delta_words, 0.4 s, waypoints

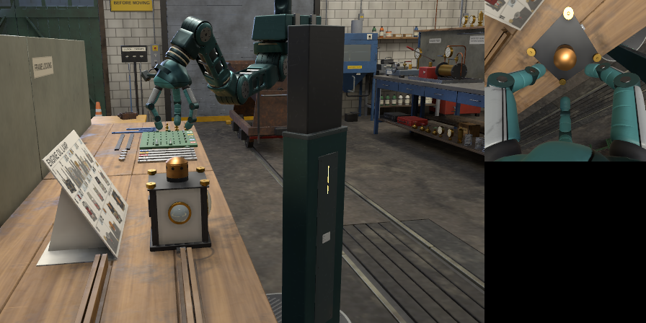R -178 194 1257, 0 100 0, 87 0 49, 67, tips 0 -42 153, 36 21 153, -36 21 152. Base. Camera 517, 0 23 97, 100 1 0

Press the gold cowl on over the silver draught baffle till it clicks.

done
